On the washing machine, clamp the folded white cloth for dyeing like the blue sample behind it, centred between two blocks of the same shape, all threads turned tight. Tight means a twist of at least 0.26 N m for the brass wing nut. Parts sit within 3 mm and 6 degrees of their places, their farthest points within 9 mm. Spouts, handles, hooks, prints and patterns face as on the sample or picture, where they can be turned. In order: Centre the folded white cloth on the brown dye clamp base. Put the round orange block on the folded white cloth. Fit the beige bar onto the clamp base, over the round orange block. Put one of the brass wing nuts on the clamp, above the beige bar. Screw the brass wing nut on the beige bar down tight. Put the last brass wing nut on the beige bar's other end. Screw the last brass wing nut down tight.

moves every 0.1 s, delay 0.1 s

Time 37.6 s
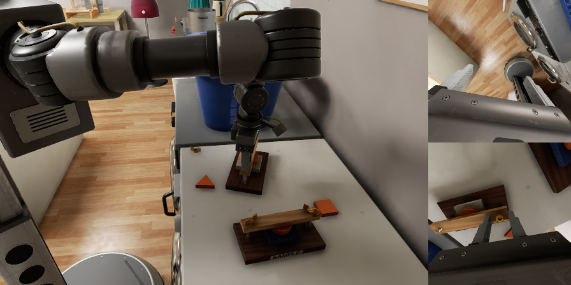C534 R523628413500600500463500407037e527530359 L380548568500600500567500425110e330471528

R500500500500563500500e500504499
R500500500500564500500
R500500500500564500500
R500500500500564500500e500505499
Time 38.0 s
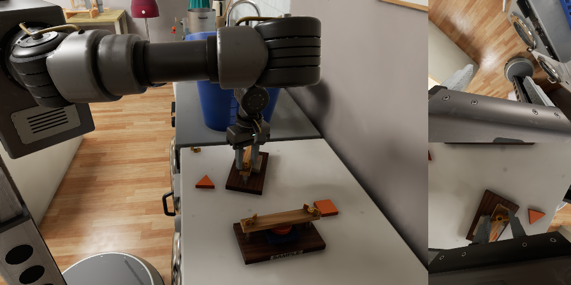C534 R523628412500600500406500467037e527532359 L380548568500600500567500425110e330472527

R500500500500564500500
R500500500500563500500
R500500500500561500500e500504499
R500500500500547500500
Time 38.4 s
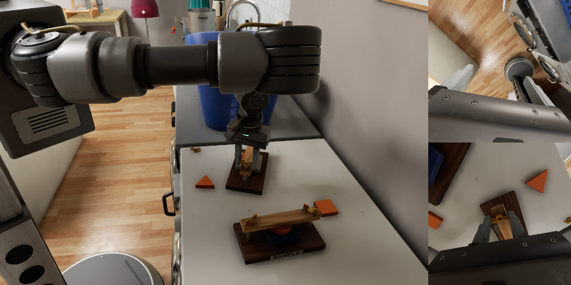C534 R523628412500600500413500550037e527535358 L380548568500600500567500425110e330471527

R500500500500533500500
R500500500500524500500
R500500500500522500500
R500500500500521500500
